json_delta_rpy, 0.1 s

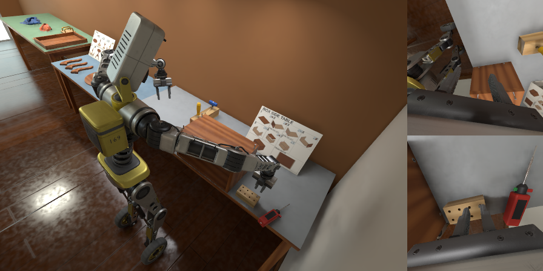R 442 -553 844, 1 1 -100, 7 -100 -1, 23. L 417 233 1033, -14 -32 -94, 91 -42 0, 60. Base. Camera -301 -732 1780, 58 48 -66, 70 -71 9

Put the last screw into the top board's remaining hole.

{"right": {"position": {"x": -1.1, "y": -1.2, "z": -2.1}}}
